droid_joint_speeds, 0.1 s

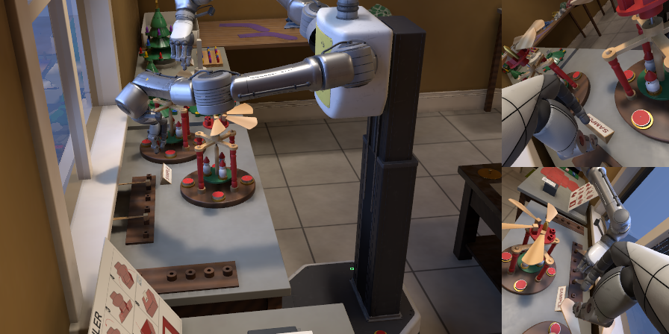R joints 92 89 -82 123 120 -49 -23, 544 -259 372, 0 0 -100, 35 94 0, 10, tips 16 32 134, 17 69 136, 7 47 80, -11 44 71. L joints 82 25 -80 68 123 -63 -69, 650 -50 161, 0 0 -100, 45 89 0, 9, tips 16 -33 134, 16 -69 135, 6 -46 80, -11 -44 71. Torso joints 776. Base. Camera 543 1747 1015, -9 -88 -47, -99 12 -2

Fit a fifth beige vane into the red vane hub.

[0.00, 0.00, 0.00, 0.00, 0.00, 0.00, 0.00, 0.91, 0.000, 0.000, 0.000, 0.000, 0.000, 0.000, 0.000, 0.000, 0.000, 0.000, 0.000, 0.000, -0.16, -0.10, -0.07, -0.26, -0.18, 0.41, 0.38, 0.91, 0.000, 0.000, 0.000, 0.000, 0.000, 0.000, 0.000, 0.000, 0.000, 0.000, 0.000, 0.000, -0.001, 0.000, 0.000, 0.00]
